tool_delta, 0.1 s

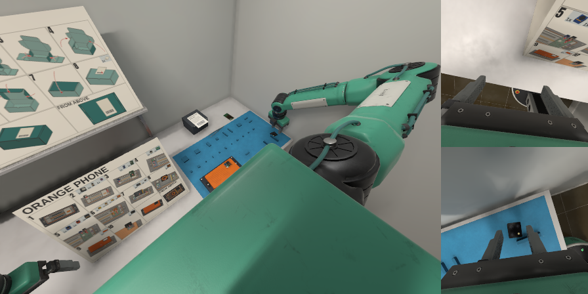R 335 637 609, 23 97 12, 50 -1 -87, 45. L -457 534 -63, 0 100 0, 73 0 68, 110. Base. Head -42 53. Camera 688, 0 80 60, 100 0 0

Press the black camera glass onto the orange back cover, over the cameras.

R503500504500500503500 L500500500 B500500500
